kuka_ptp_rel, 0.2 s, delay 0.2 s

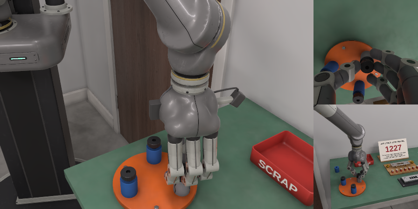R joints -46 39 3 96 -17 52 32, 445 432 877, 0 0 -100, 100 8 0, 24, tips 0 -22 175, 30 16 176, 0 26 179, -30 14 176. Torso joints 744. Base. Camera 881 323 1315, -82 11 -56, 13 99 1

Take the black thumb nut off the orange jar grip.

PTP_REL {A1 3.90, A2 0.37, A3 5.17, A4 0.27, A5 -4.81, A6 0.30, A7 -20.00}
GRIP(9.8)
